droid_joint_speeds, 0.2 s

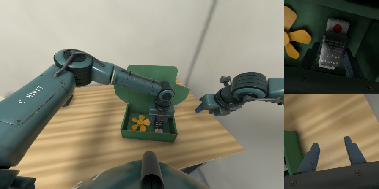R joints 124 66 -125 131 -103 69 -113, 417 -262 133, 38 -1 -92, -2 -100 0, 50. L joints 100 0 -113 87 102 -68 82, 410 -62 35, 0 0 -100, -2 -100 0, 48. Torso joints 316. Base. Head 4 40. Camera 114 6 473, 76 5 -65, 7 -100 0

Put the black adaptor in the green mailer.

[0.00, 0.00, 0.00, 0.00, 0.00, 0.00, 0.00, 0.54, 0.00, 0.00, 0.00, 0.00, 0.00, 0.00, 0.00, 0.50, 0.000, 0.000, 0.000, 0.00, 0.00, 0.00]
